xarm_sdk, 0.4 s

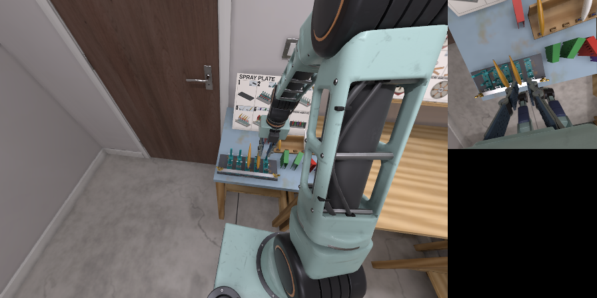R 430 55 149, 1 0 -100, 6 -100 0, 23. Base. Camera -9 149 741, 58 11 -81, 19 -98 0
arm.set_servo_cartesian([429.7, 55.3, 149.2, -179.9, -0.3, 3.3])
arm.set_gripper_position(141)
base.move(0.0, 0.0, 0.0)

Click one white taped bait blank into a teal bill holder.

arm.set_servo_cartesian([475.5, -20.1, 142.2, -179.9, 0.0, 4.0])
base.move(0.0, -0.1, 0.0)
